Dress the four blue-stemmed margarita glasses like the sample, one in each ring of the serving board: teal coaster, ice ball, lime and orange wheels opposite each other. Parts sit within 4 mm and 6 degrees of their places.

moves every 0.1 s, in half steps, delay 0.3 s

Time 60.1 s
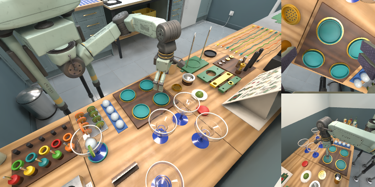C549 R522613367499600500458500409120e473570440

R558484417
R552498427
R538514452
R523526473
R509522490
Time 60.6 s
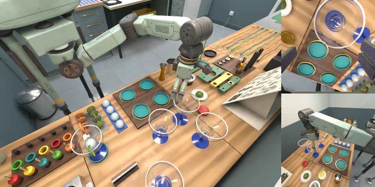C549 R538605344499600500458500409120e485566414

R504510498
hold
hold
R498512500
R496524498498502500500
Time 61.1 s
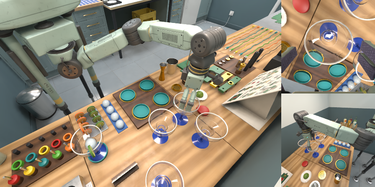C549 R544609337500600500458500409120e488568405

R498534500
R500538500
R500534500
R500526500
R500514502
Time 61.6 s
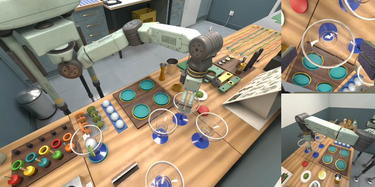C549 R543613337500600500457500410120e488570407

hold
hold
hold
R500500498500500500486
hold
